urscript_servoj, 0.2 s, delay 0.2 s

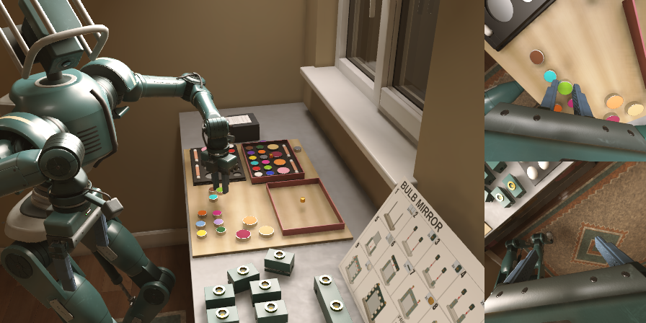R joints 26 100 -5 111 -74 106 -159, 321 -451 319, 0 0 -100, 0 -100 0, 110. L joints 63 56 -80 119 -109 86 -54, 378 221 69, 0 1 -100, 90 -44 0, 28. Torso joints 371. Base. Camera 754 -1053 878, -20 86 -48, 98 21 -3
servoj([0.4507, 1.7413, -0.0958, 1.9393, -1.2879, 1.8438, -2.7807]) # right
rq_move(0) # right
servoj([1.0986, 0.9777, -1.3942, 2.0716, -1.9103, 1.5068, -0.9421]) # left
rq_move(191) # left
set_torso([0.371])
set_base([0.000, 0.000, 0.0000])

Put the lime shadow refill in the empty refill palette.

servoj([1.0468, 1.2799, -1.3689, 2.1154, -1.8531, 1.4008, -1.1788]) # left
rq_move(198) # left
